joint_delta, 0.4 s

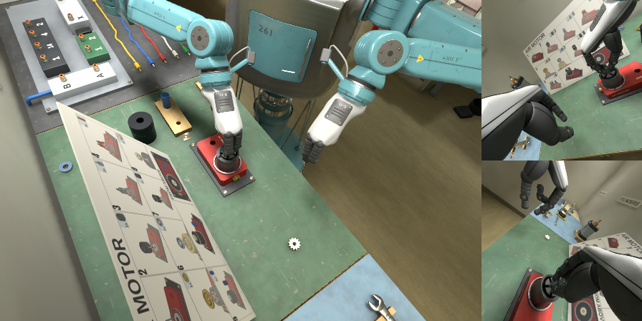R joints 101 22 -87 102 62 -64 46, 536 26 103, 5 3 -100, 77 64 5, 2, tips 15 37 124, 24 56 125, 6 54 125. L joints 111 58 -90 126 68 -75 62, 497 198 140, 0 -1 -100, -98 17 0, 5, tips 15 -32 124, 15 -61 125, 6 -44 74. Torso joints 238. Base. Camera 879 171 621, -52 -17 -84, -42 91 8

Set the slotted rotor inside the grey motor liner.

R494500497500493504501498t498512496i498493497m500493497 L500500500500500500500501t500500500i499499500m500500500 B500500500
